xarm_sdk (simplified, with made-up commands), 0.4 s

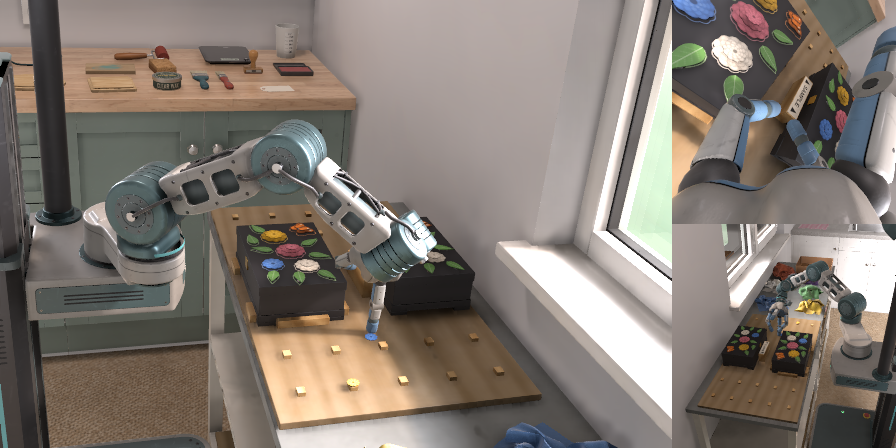R 503 -104 118, 0 80 -60, 100 1 0, 19, tips 0 -19 158, 124 0 138, 0 19 157, -124 0 138. Base. Camera 45 -1431 837, 26 87 -42, 96 -26 7
arm.set_servo_cartesian([503.2, -104.4, 118.5, 179.7, -53.5, 90.7])
arm.set_gripper_position(103)
arm.move_thumb(0.0, -19.4, 157.5)
arm.move_index(124.1, 0.0, 138.1)
arm.move_middle(0.0, 19.1, 157.2)
arm.move_ring(-123.7, 0.0, 138.2)
base.move(0.0, 0.0, 0.0)

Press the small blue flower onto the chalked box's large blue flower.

arm.set_servo_cartesian([504.6, -145.4, 136.3, 182.1, -37.0, 86.3])
arm.set_gripper_position(137)
arm.move_thumb(0.0, -22.4, 157.5)
arm.move_index(124.2, 0.0, 137.7)
arm.move_middle(0.0, 23.1, 157.2)
arm.move_ring(-123.7, 0.0, 138.0)
